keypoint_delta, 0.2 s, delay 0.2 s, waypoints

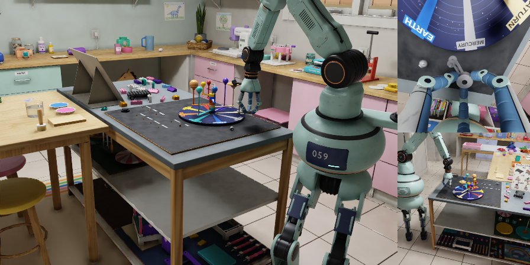R 242 487 1682, 0 100 0, 94 0 33, 27, tips 0 -20 146, 20 11 146, -18 10 146. Base. Camera 1331, 1 34 94, 100 -2 0

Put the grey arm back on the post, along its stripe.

R462453531527501489473501513t500509495i486493493m514494494 B500500500
